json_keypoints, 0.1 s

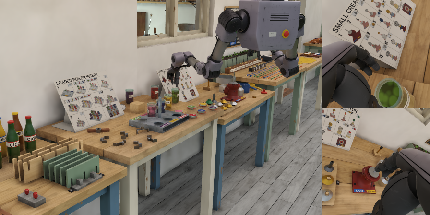R 496 -329 317, 6 0 -100, 100 0 6, 96, tips 15 -12 123, 26 105 124, 5 106 125, -16 106 122, -40 102 103. L 626 229 133, 0 0 -100, -97 24 0, 71, tips 15 -4 124, 24 -90 125, 5 -90 125, -11 -40 66, -27 -38 60. Base. Camera -1675 1444 709, 87 -42 -28, -43 -90 2
{"right": {"points": [488.4, -329.6, 436.8, 438.2, -329.4, 313.3, 553.9, -329.4, 320.7], "thumb": [15.0, -12.1, 123.1], "index": [25.9, 105.4, 124.4], "middle": [5.0, 106.3, 125.3], "ring": [-16.1, 106.2, 121.7], "little": [-39.7, 102.0, 103.2]}, "left": {"points": [625.9, 228.2, 253.5, 581.6, 239.6, 133.6, 670.0, 217.5, 133.4], "thumb": [15.2, -3.7, 124.1], "index": [24.4, -89.7, 125.4], "middle": [5.0, -89.8, 125.4], "ring": [-11.3, -40.3, 66.1], "little": [-27.1, -37.7, 59.7]}, "base": [0.0, 0.0, 0.000]}

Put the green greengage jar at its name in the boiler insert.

{"right": {"points": [488.3, -329.7, 436.8, 438.0, -329.5, 313.4, 553.8, -329.5, 320.7], "thumb": [15.0, -12.0, 123.1]}, "left": {"points": [625.3, 228.4, 252.5, 581.6, 239.8, 132.4, 669.8, 217.4, 132.7], "thumb": [15.4, -3.4, 123.9], "index": [24.7, -89.9, 125.4], "middle": [5.0, -89.6, 125.3], "ring": [-11.5, -40.5, 65.3], "little": [-27.1, -37.7, 59.8]}, "base": [-0.1, 0.2, 0.000]}
